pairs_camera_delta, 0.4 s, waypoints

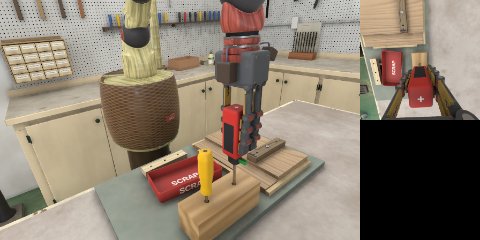R 123 39 449, 7 92 38, 57 28 -78, 41. Base. Camera 435, -7 -91 -41

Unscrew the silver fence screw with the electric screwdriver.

position x=-3 y=-37 z=-16 rotation rx=+0.2 ry=-0.1 rz=+0.2 grip=-9 | base forward=+0 left=+0 turn_left=+0.0
